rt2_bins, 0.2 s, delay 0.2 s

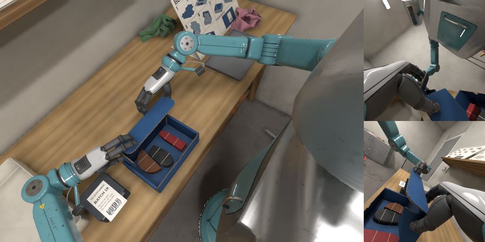R 473 -54 1053, -5 37 -93, 33 88 33, 67, tips 17 6 125, 20 88 126, 4 88 125. L 446 115 1071, -14 -78 -61, 34 54 -77, 75, tips 17 -2 125, 21 -91 125, 4 -91 125. Base. Camera 145 181 1628, 34 -36 -87, -81 -58 -8

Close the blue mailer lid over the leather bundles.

0 121 129 124 124 125 133 66 128 127 128 128 128 128 128 128 128 119 127 122 140 111 122 78 128 129 128 128 128 128 128 128 128 128 128 128
